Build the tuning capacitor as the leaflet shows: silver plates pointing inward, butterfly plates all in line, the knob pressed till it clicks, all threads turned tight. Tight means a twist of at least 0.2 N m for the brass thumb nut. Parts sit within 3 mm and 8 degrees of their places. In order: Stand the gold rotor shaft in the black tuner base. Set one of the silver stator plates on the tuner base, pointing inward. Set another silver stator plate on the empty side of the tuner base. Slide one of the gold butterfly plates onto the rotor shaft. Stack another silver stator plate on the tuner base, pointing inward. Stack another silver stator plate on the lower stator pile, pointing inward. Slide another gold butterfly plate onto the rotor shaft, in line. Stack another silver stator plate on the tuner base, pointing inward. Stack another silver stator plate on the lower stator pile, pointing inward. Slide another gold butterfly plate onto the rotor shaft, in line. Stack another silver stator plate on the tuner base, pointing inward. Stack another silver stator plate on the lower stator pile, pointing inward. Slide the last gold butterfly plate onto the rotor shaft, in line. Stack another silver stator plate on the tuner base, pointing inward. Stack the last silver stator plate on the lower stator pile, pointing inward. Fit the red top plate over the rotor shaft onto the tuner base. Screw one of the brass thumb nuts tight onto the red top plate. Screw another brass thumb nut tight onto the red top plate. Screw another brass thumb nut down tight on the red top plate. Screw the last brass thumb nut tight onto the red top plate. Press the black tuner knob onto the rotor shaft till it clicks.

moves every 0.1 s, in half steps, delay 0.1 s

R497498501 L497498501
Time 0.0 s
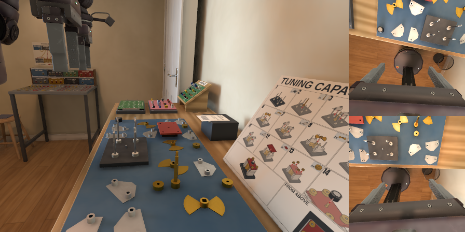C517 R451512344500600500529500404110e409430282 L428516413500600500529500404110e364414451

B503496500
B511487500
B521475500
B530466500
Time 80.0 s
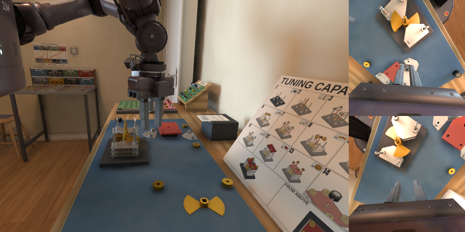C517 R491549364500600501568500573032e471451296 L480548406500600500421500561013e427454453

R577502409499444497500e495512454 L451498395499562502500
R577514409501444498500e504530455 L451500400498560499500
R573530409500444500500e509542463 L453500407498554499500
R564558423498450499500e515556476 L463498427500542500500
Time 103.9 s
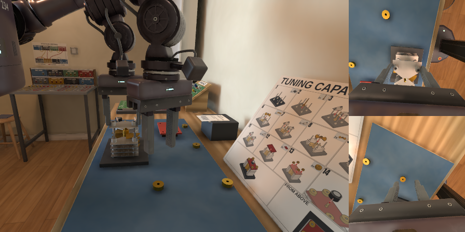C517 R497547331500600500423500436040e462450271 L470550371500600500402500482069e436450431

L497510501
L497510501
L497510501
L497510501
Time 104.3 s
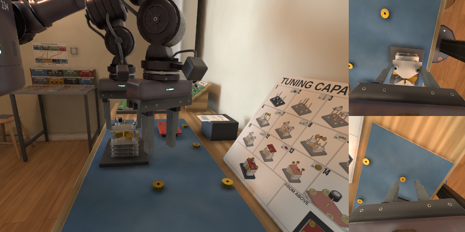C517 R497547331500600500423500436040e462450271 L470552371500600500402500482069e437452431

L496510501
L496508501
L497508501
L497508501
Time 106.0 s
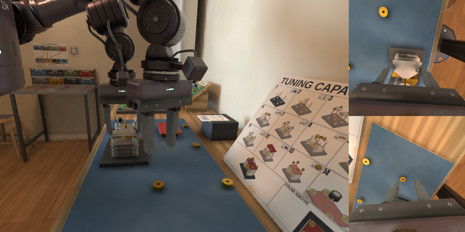C517 R497547331500600500423500436040e462450271 L470555371500600500402500482069e438453431

hold
L496508501
L496518501
L497516501
L497508501500500500513
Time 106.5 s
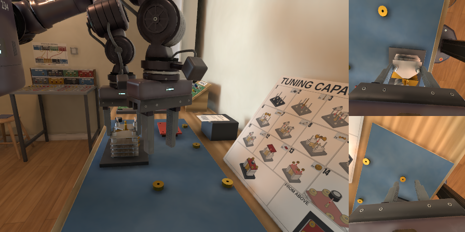C517 R497547331500600500423500436040e462450271 L470558371500600500402500482069e439455431

hold
hold
hold
L497496501
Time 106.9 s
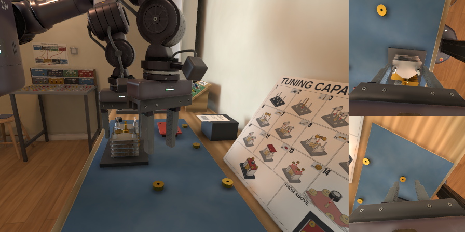C517 R497547331500600500423500436040e462450271 L470558371500600500402500482082e439455431

R497500501 L497480501
R497506503 L497464501498500499514
R495526513500498500500e518524509 L501456509
R494550523500494500500e530538517 L507458522
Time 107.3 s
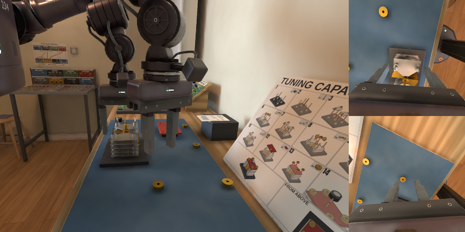C517 R497547331500600500423500436040e462450271 L470554371500600500402500482096e438453432

R493570538500490500500e538540537 L523472549
R493578549500488500500e543550547 L539490574
R493564538e532546535 L549498594
R496540518501498498500 L553500602
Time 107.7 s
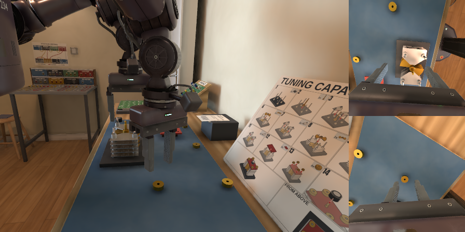C517 R496564340499600499428499431040e471462279 L477549383500600499402500482096e433450440

R496516505 L550498603
L549498600e491500520
L552506604
L553516602
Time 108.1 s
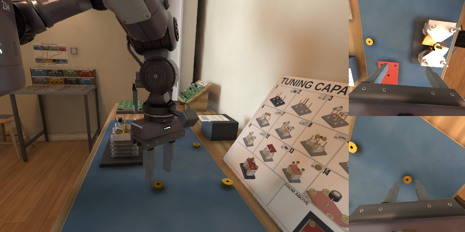C517 R496567341500600500428500430040e472463280 L487549403500600499402500482096e431450445

L545542588e517546512
L537564569e523566513
L519562541e520562509
R496498499 L505542517e514542503
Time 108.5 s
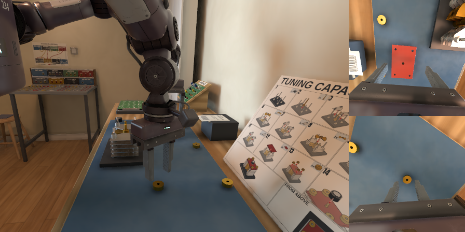C517 R496567341500600500428500431040e472463280 L498558423499600499402499482096e433459449

L499518504
hold
hold
hold
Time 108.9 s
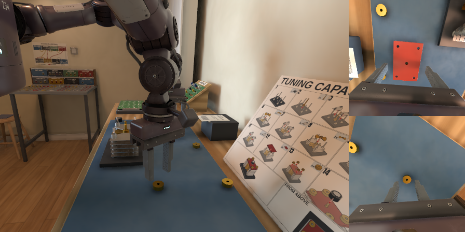C517 R496567341500600500428500431040e471463279 L499563425500600500402500482096e434463450

L498500499
hold
L496514499
L498538499
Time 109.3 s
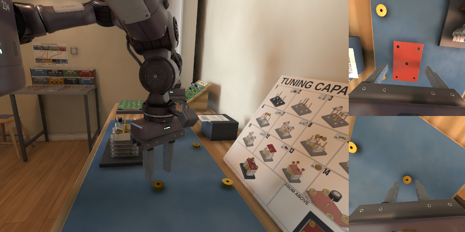C517 R496567341500600500428500431040e472463280 L499563425500600500402500482096e434464450

L497548501
L497538501
L497522501e507524498
L497512501e507526498
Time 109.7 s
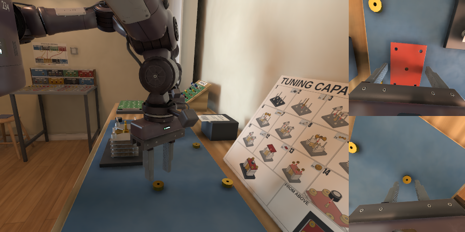C517 R496567341500600500428500431040e471463280 L499572425500600500402500482096e436469449

L497504501500500500460
L496502501500500500460
L498498499500500500460
hold
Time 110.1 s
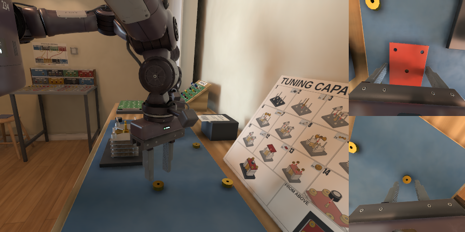C517 R496567341500600500428500431040e472463280 L499574425500600500402500482096e436472450

L497498501500500500460
L497498501501500498490
L496488499501500498490
L494468498500500500490
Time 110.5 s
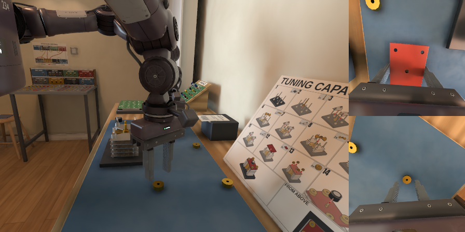C517 R496567341500600500428500431040e472463280 L499574425500600500402500482080e436471450

L488438487
L475406470
L459400449
L441420428
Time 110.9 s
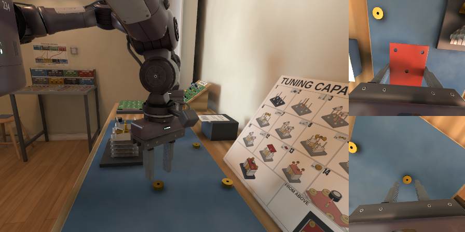C517 R496567341500600500428500431040e472463280 L497561422500600500402500482080e433464452

L432450412e495472492
L428478406e504484484
L426496403e510484472
L428500406e510478465
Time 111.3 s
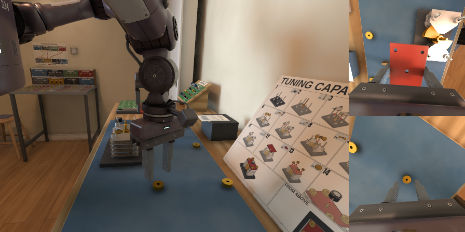C517 R496567341500600500428500431040e472463280 L481549401500600500402500482080e431456450

L436500419
L450498437
L466502460
L483508481
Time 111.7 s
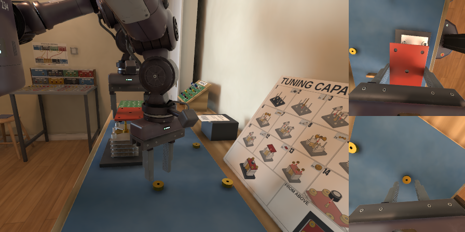C517 R496567340500600500428500431040e472463280 L470550385500600500402500482080e433454445

L493510495
L496504501
hold
hold
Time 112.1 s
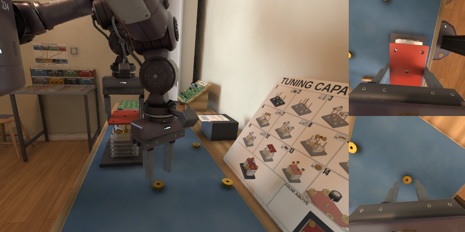C517 R496567341500600500428500431040e472463280 L468551383500600500402500482080e434456444

hold
L497500501
L499504502
L497508501
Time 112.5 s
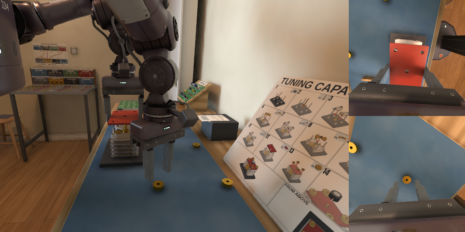C517 R496567341500600500428500431040e472463280 L468551383500600500402500482080e434456444

L497510501
L497510503
L497510503
L497510501
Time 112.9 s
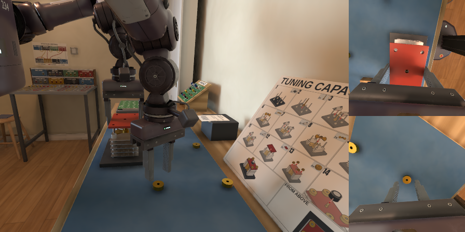C517 R496567341500600500428500431040e472463280 L468554383500600500402500482080e435457444

L498508499
L497508501
L497510501
L497510501
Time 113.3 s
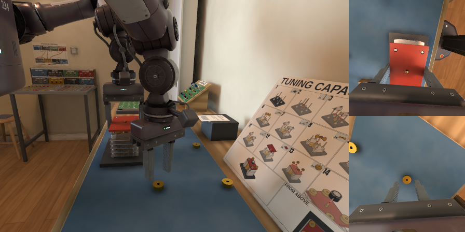C517 R496567341500600500428500431040e472463280 L468556383500600500402500482080e435458444

L497510501
L497508501
L496508501
hold
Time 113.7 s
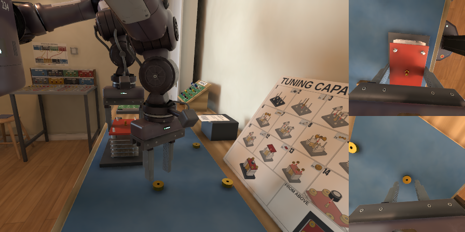C517 R496567341500600500428500431040e472463280 L468559383500600500402500482080e436460444

hold
L497500501
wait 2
R498516499500498500500
R498534499
R497536501
